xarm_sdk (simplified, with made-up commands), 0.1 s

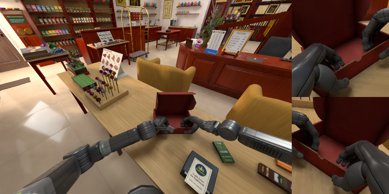R 439 -224 864, 1 47 -88, 95 26 15, 29, tips 15 24 124, 21 69 125, 4 69 125, -13 69 121, -27 72 109. L 437 -118 858, 4 -47 -88, -97 20 -15, 29, tips 15 -25 125, 21 -69 126, 4 -69 126, -13 -70 122, -28 -71 109. Base. Head 2 38. Camera 96 0 1398, 77 2 -64, 3 -100 0
right.set_servo_cartesian([439.4, -224.4, 863.9, 170.4, -26.6, 109.7])
right.set_gripper_position(258)
right.move_thumb(15.0, 24.5, 124.1)
right.move_index(20.8, 68.6, 125.4)
right.move_middle(3.9, 68.6, 125.0)
right.move_ring(-12.6, 69.4, 121.2)
right.move_little(-27.5, 71.5, 109.2)
left.set_servo_cartesian([436.9, -118.1, 857.5, -170.5, -26.3, -106.0])
left.set_gripper_position(260)
left.move_thumb(15.2, -24.6, 124.6)
left.move_index(21.2, -69.2, 125.5)
left.move_middle(4.3, -68.8, 125.6)
left.move_ring(-12.9, -69.5, 121.6)
left.move_little(-27.7, -71.5, 109.2)
base.move(0.0, 0.0, 0.0)
head.move(1.7, 37.7)

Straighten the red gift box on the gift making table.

right.set_servo_cartesian([440.1, -225.3, 860.9, 170.4, -26.5, 109.6])
right.set_gripper_position(256)
right.move_thumb(15.2, 24.6, 123.9)
right.move_middle(3.8, 69.3, 125.1)
right.move_little(-27.4, 71.4, 109.2)
left.set_servo_cartesian([437.0, -118.1, 857.5, -170.5, -26.3, -106.0])
left.set_gripper_position(258)
left.move_thumb(15.2, -24.6, 124.7)
left.move_index(21.2, -69.0, 124.8)
left.move_middle(4.3, -68.7, 125.7)
left.move_little(-27.6, -71.1, 109.2)
base.move(0.0, -0.1, 0.0)
